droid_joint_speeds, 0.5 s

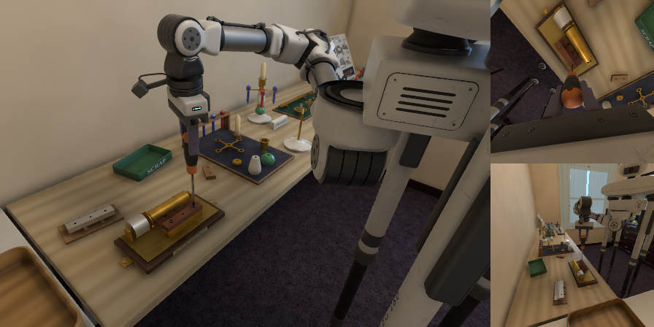R joints 75 103 -68 132 115 -98 12, 558 -37 1034, -1 -1 -100, 75 -67 0, 31. Torso joints 627. Base. Camera 277 458 1348, 25 -81 -54, -95 -32 5

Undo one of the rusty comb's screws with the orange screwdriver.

[0.00, -0.03, 0.03, 0.03, -0.05, -0.01, -2.15, 0.99, 0.001, 0.000, 0.000, 0.000]
